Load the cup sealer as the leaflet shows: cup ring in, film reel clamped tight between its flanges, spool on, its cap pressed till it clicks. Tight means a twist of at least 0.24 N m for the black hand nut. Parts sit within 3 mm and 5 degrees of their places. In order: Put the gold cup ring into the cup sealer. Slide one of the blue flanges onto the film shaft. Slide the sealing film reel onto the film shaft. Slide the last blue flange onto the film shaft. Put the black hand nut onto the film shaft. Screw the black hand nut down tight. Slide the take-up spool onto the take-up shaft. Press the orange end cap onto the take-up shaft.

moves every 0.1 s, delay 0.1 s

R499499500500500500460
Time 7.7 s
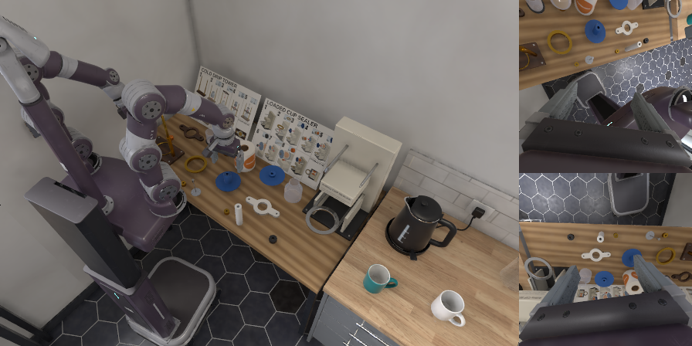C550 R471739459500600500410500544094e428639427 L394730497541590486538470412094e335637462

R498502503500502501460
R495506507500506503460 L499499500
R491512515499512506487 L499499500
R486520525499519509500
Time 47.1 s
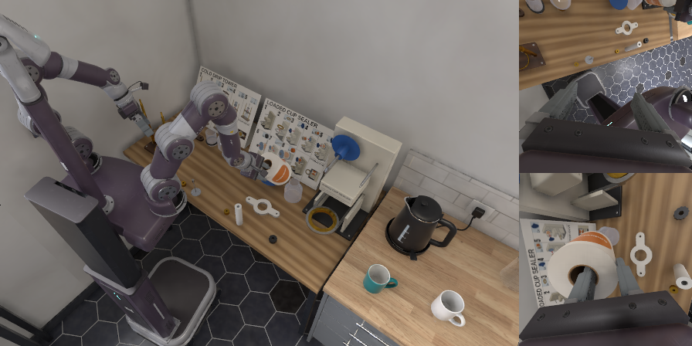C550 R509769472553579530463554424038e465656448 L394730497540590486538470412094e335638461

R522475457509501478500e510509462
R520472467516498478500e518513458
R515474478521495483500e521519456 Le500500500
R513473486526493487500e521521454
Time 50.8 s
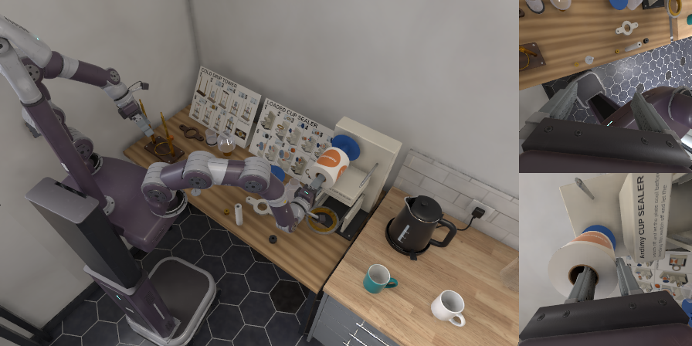C550 R562758458562496578502600503038e497698414 L394730498540590486538470412094e335637462

R499497501
R500497503
R501497504
R501497504
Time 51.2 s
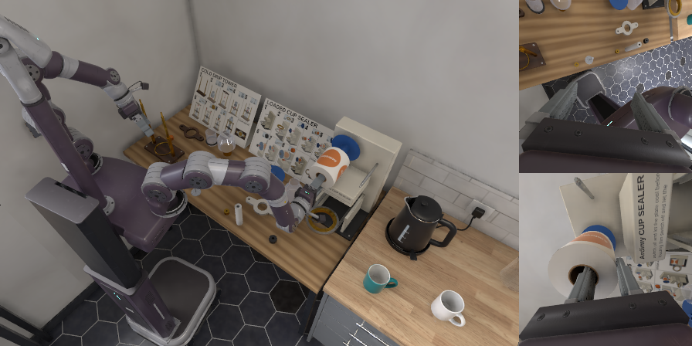C550 R562759459562496578503600503038e497699414 L394730497540590486538470412094e335637462

R501497504
R501496504
R501496504
R501496504
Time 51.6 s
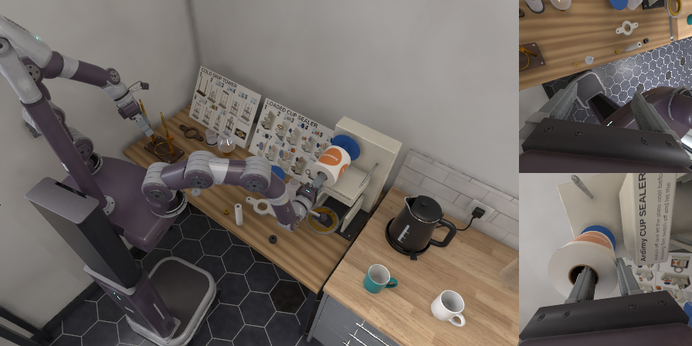C550 R564759461562496578503600503038e497700416 L394730498540590486538470412094e335637462

R502496504
R502496504
R501496503
R501496503
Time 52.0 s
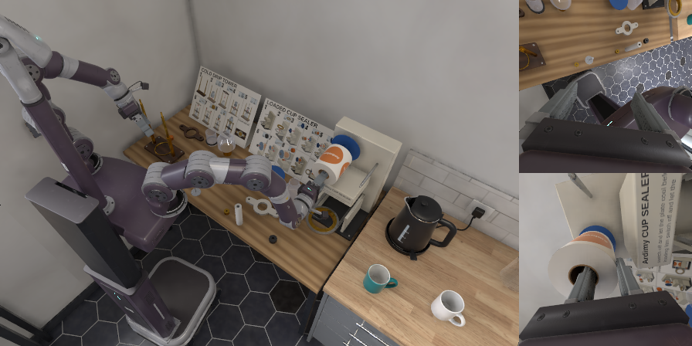C550 R565759463562496578503600503038e498700417 L394730498540590486538470412094e335637462

hold
R499496500501501498500
R498496499
hold
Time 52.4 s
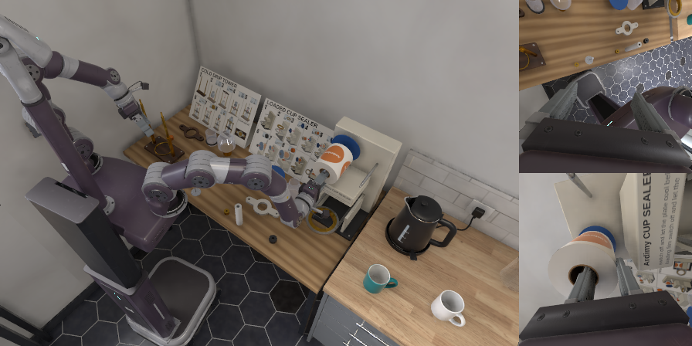C550 R566759464562496578503600503038e498700418 L394730498540590486538470412094e335637462

hold
hold
R497496499
R497495499
R497495499502500499500
